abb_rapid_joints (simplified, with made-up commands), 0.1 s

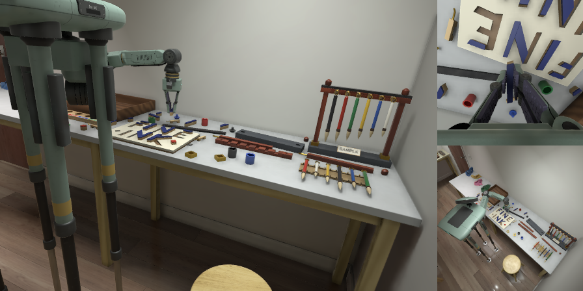R joints -25 101 76 120 74 97 78, 554 -240 917, 1 0 -100, -10 100 -1, 12. Torso joints 617. Base. Camera -710 -598 1243, 93 8 -36, 12 -99 8
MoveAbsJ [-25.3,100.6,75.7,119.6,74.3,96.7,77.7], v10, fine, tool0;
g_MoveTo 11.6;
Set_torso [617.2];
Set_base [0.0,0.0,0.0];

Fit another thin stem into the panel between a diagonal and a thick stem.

MoveAbsJ [-30.8,99.4,73.4,128.1,72.1,97.0,84.3], v400, fine, tool0;
g_MoveTo 0.0;
Set_base [-0.1,-0.1,0.0];
